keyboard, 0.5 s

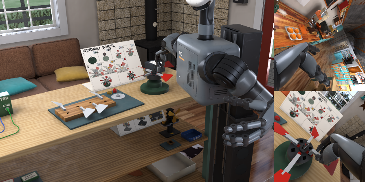R 137 619 1945, 1 100 3, -61 -2 79, 6, tips 17 35 123, 24 57 125, 6 57 124, -14 42 57. L 223 364 709, -98 1 22, 21 -34 92, 96, tips 17 13 122, 29 -106 124, 6 -107 125, -18 -107 121. Base. Camera 772, -1 38 93, 100 3 0

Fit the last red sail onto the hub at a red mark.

R> f11 x6
